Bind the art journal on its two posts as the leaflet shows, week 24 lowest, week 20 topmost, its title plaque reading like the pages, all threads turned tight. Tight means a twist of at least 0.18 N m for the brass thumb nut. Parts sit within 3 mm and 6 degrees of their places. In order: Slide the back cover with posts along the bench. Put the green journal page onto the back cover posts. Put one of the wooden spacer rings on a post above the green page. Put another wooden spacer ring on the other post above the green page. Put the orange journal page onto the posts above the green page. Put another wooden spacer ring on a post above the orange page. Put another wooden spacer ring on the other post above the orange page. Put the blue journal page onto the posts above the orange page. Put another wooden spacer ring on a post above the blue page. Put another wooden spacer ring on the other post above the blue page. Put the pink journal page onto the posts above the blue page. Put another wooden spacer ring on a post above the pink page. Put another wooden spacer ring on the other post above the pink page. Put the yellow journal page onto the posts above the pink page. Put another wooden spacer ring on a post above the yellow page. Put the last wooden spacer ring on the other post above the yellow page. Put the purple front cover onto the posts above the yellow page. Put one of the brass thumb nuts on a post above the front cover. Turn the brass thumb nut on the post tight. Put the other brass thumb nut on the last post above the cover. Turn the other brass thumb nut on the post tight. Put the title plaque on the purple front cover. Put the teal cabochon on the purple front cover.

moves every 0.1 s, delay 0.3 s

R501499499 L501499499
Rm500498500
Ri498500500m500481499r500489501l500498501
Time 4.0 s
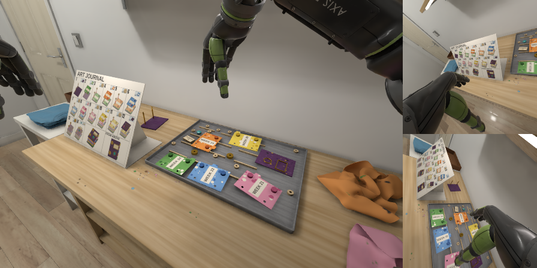C532 R506528350500600500473501596096t515488623i521606624m504606625r487607622l472604602e579515308 L415527328500600501526501403096t515512623i521394624m504394625r487393622l472396602e384521252 E485532

Ri496500500m500456485r500458494l502476507
Ri495500500m502444462r502436467l506446496
Rm502457456r503448447l507438468
Ri498500500m502481468r502477454l504461454
Rr501496475l502488462
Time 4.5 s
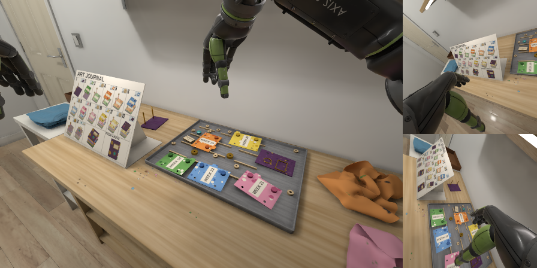C532 R506528350500600499473501596081t515488623i518606624m504563611r488564615l474579609e579515308 L415528328500600501526501403096t515512623i521394624m504394625r487393622l472396602e384521252 E485532

R500499499m500499494r500500493
Rt500501500i499499500m500500495r500499497l501500495
R510503499500501500500t500511501i499489501r500500498l500500498
R525508499500503500500t500512501
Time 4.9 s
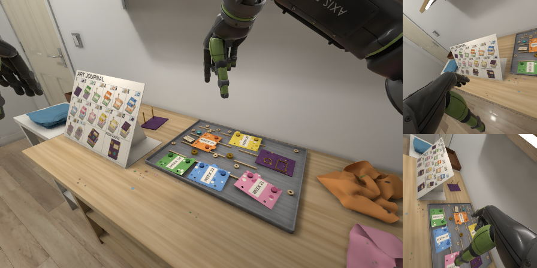C532 R506528350500600500473501596072t515488623i516605624m506544578r490540568l479539562e579515308 L415528328500600501526501403096t515512623i521394624m504394625r487393622l472396602e384521252 E485532

R541513500500505500500t500515501i500485501l500500499
R551517500500506500500t500513500i500487500
R555519500500507500500t499513500i500487500
R557520500500507500500t500513500i500488500
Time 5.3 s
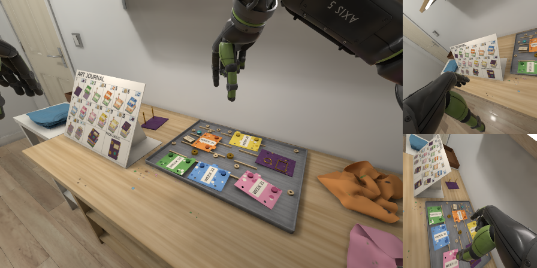C532 R515531350500600500477500597053t515500624i515593625m506544574r490540566l478539560e587519307 L415528328500600501526500403096t515512623i521394624m504394625r487393622l472396602e384521252 E485532

R557520500500507500500t500512500i500488500
R557520499500507500500t500510500i500488500
R557520499500507500500t500509500i500495500
R557520500500507500500t500508500i500495500e530525472
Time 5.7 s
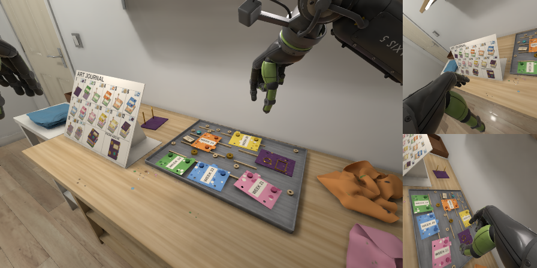C532 R539540350500600500487500599030t515516624i515577625m506544574r490540566l478539560e604530299 L415527328500600501526501403096t515512623i521394624m504394625r487393622l472396602e383521252 E485532

R556520500500507499500t500502500i500496500e528524469
R556519499500507499500i500499500
R556520499500507500500t501509498i501490498m500500499r500500499l500500499
R557520500500507500500t500502500i500498500m501500500r500501500l501500500
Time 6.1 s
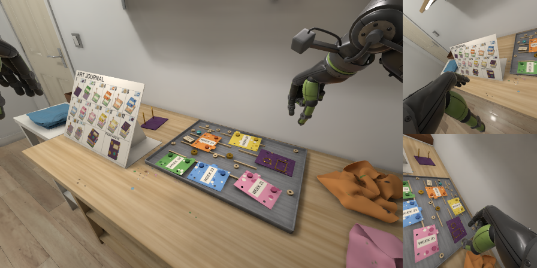C532 R564549351500600500497500600017t515525624i515570625m506543574r490540566l478539560e617541287 L415528328500600501526501403096t515512623i521394624m504394625r487393622l472396602e383521252 E485532

R554519500500506499500t501510498i501489498m500500498r500501499l501500499 L499499499
R549517500500506499500t499497501i499503501m500500501r500500501l501500500
R539513500500505500500t500497501
R528509499500504500500i499506501
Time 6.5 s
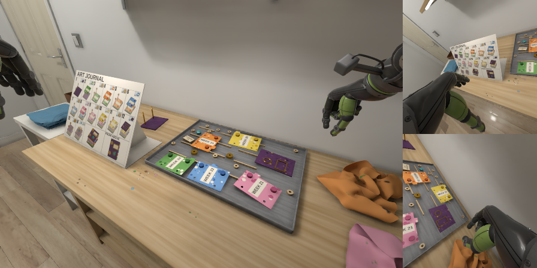C532 R588558351500600500507500600010t515529624i516564625m507543573r490540565l479539559e625552276 L415527328500600501526501403096t515512623i521394624m504394625r487393622l472396602e383521252 E485532

R516504499
R506501499
hold
hold
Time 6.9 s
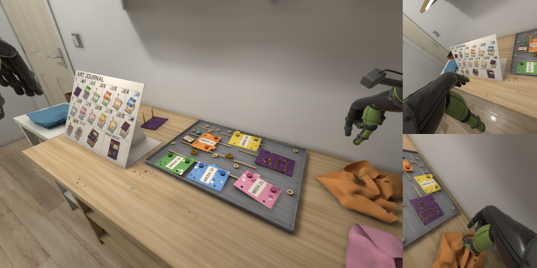C531 R602563351499600500513500599014t515526625i515567625m506544575r490540566l479539559e627556270 L415527328500600501526501403096t515512623i521394624m504394625r487393622l472396602e383521252 E485532

R499499500
hold
L499499499
L499497499
Re501497498 L499495499e500495500
R499499499e501495497 L499493499e499493500
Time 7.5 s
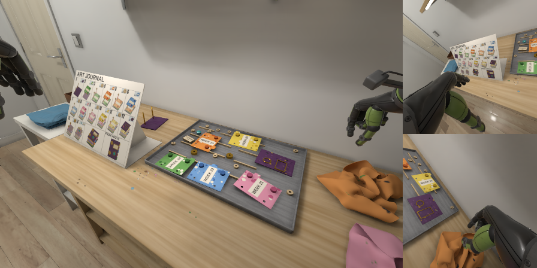C532 R602563352500600500513500599014t515526625i515567625m506544575r490540566l479539559e627556270 L415527328500600501526501403096t515512623i521394624m504394625r487393622l472396602e383521252 E485532

Re501494496 L499491499e499491500
Re501494495 L499490499e500490500
Re501492494 L499488499e500488500
R499500499e502490494 L499486499e500486500
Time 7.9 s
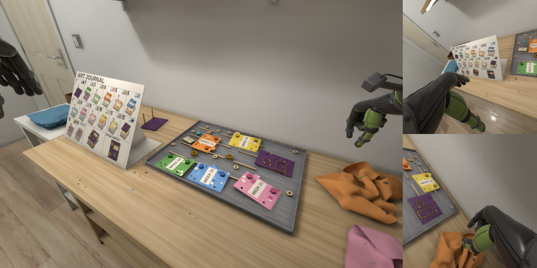C532 R602565352500600500513500599014t515526625i515567625m506544575r490540566l479539559e627557269 L415527328500600501526501403096t515512623i521394624m504394625r487393622l472396602e383521252 E485532

Re502489493 L499484499e500484500
Re502488493 L499482499e500483500
Re502486493 L499481500e500481500
Re502485492 L499480500e500480500
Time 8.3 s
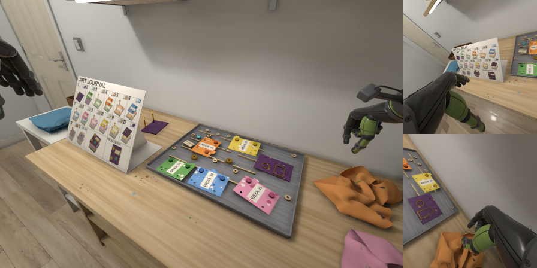C532 R602571352500600500513500599014t515526625i515567625m506544575r490540566l479539559e628558266 L415527328500600500526501403096t515512623i521394624m504394625r487393622l472396602e383520252 E485532

Re501484492 L499479499e500479500
Re501483493 L499478499e500479500
Re501483493 L499477499e500479500
Re501482493 L499477499e500479500
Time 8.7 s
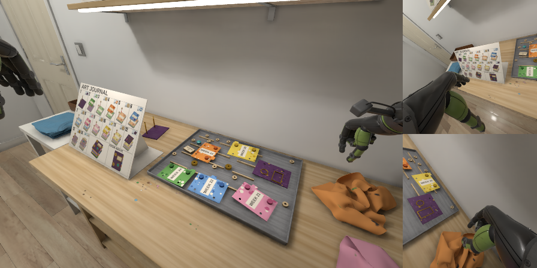C532 R602579352500600500513500599014t515526625i515567625m506544575r490540566l479539559e629560263 L415527328500600501526501403096t515512623i521394624m504394625r487393622l472396602e383520252 E485532

Re501482494 L499477499e500478500
Re501481494 L499477499e500478500
R498498499e501480494 L499477499e500478500
Re501480495 L498477498e500478500
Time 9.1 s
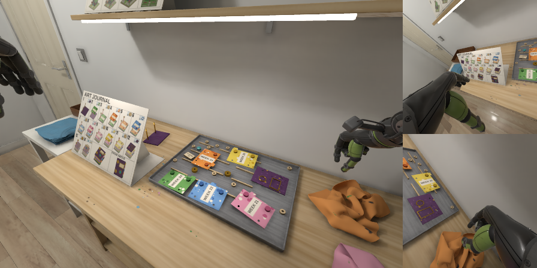C532 R602588352500600500513500599014t515526625i515567625m506544575r490540566l479539559e629562260 L415527328500600501526501403096t515512623i521394624m504394625r487393622l472396602e383519252 E485532

Re501480495 L498477498e500478499
Re500480496 L499478499e500479500
Re500480497 L499480499e499480500
Re500479497 L499481499e499480499
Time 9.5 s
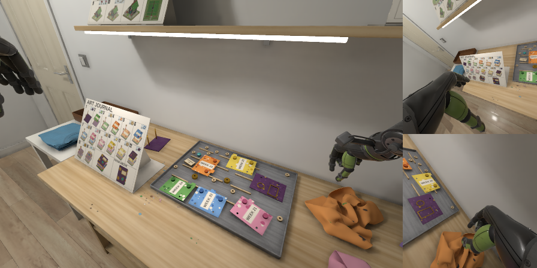C532 R602598352500600500513500599014t515526625i515567625m506544575r490540566l479539559e629562258 L415526328500600500526501403096t515512623i521394624m504394625r487393622l472396602e384519252 E485532

Re500480498 L499482498e499481499
R499498499e500483499 L499483498e499483500
Re500486499 L499485498e500486500
Re500488499 L499487499e500488500
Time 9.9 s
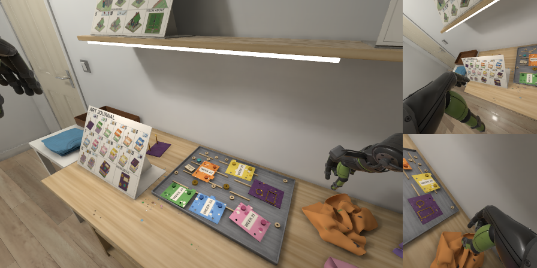C532 R602607351500600500513500599014t515526625i515567625m506544575r490540566l479539559e629563256 L415527328500600500526500403096t515512623i521394624m504394625r487393622l472396602e383520252 E485532

Re500490500 L499489498e500490500
L499490498e500491500
R500498498 L499492498e500494500
L499494498e500496500
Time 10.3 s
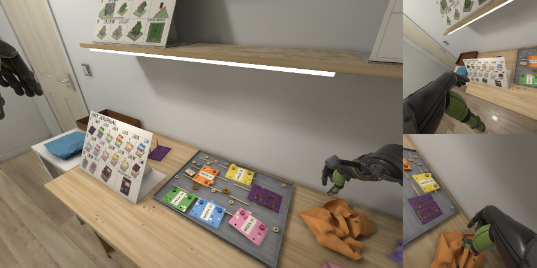C532 R602613352500600500513500599014t515526625i515567625m506544575r490540566l479539559e629563256 L415528328500600500526500403096t515512623i521394624m504394625r487393622l472396602e383520252 E485532

hold
R499498499
hold
hold
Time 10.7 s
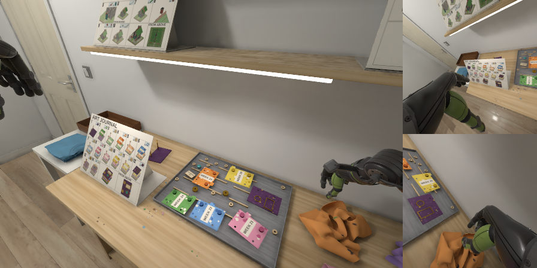C532 R602615351500600500513500599014t515526625i515567625m506544575r490540566l479539559e629564256 L415528328500600501526501403096t515512623i521394624m504394625r487393622l472396602e383521252 E485532

B501501501
B506504504
B513510508
B522516514
B530522520
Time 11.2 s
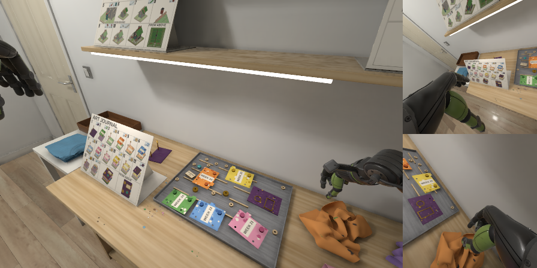C531 R602615352500600500513500599014t515526625i515567625m506544575r490540566l479539559e629564257 L415527328500600501526501403096t515512623i521394624m504394625r487393622l472396602e382521252 E485532

B538528525
B544533528
B548536531
B551539533
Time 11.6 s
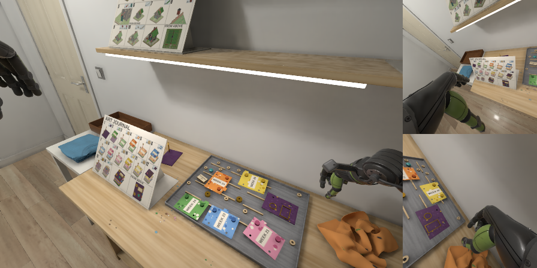C531 R601615352500600500513500599014t515526625i515567625m506544575r490540566l479539559e628564257 L414527328500600501526501403096t515512623i521394624m504394625r487393622l472396602e382521252 E485532

B553541535
B554541535
B553540535
B551539534
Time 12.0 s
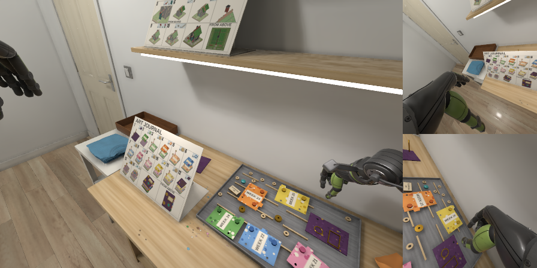C532 R602615351500600500513500599014t515526625i515567625m506544575r490540566l479539559e629564256 L415528328500600501526501403096t515512623i521394624m504394625r487393622l472396602e382521251 E485532

B548537532
B544533529
B538528525
B531523520
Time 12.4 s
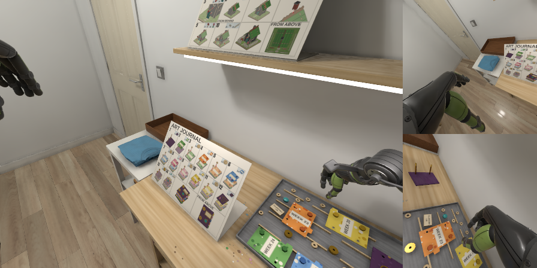C532 R602615351500600500513500599014t515526625i515567625m506544575r490540566l479539559e630564255 L415528328500600500526500403096t515512623i521394624m504394625r487393622l472396602e383521251 E485532

B523517515
B515511510
B507505504
hold
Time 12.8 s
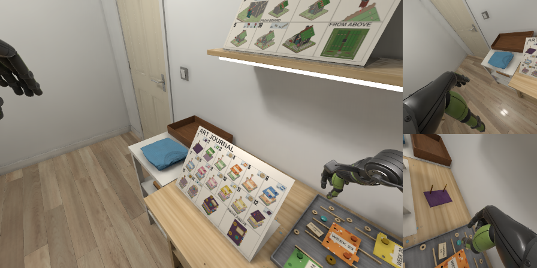C532 R603615351500600500513500599014t515526625i515567625m506544575r490540566l479539559e631564254 L416528327500600500526500403096t515512623i521394624m504394625r487393622l472396602e384521250 E485532

hold
hold
hold
hold
